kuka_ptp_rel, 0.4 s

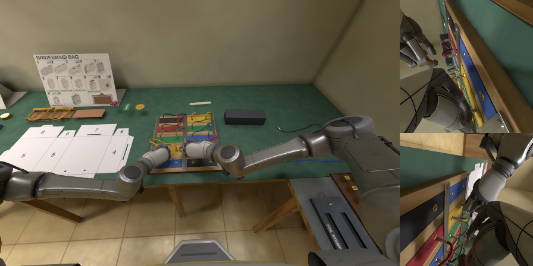R joints 59 45 -100 117 -31 -41 32, 552 16 82, 87 13 -48, -15 99 0, 20, tips 16 25 122, 17 76 124, 6 47 80, -11 44 71. L joints 43 58 -95 119 -38 -57 38, 556 171 39, 82 29 -48, -33 94 1, 0, tips 18 -43 123, 19 -58 124, 7 -48 70, -11 -46 62. Torso joints 733. Base. Head -2 49. Camera 134 -2 629, 66 -3 -75, -4 -100 0

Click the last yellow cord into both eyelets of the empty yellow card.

L: GRIP(0.3)
L: SET_thumb({thumb_x 0.0, thumb_y 2.4, thumb_z 1.3})
L: SET_index({index_x -0.6, index_y -2.2, index_z 1.3})
L: SET_middle({middle_x 0.0, middle_y -0.6, middle_z -1.0})
L: SET_ring({ring_x 0.0, ring_y -0.5, ring_z -1.0})
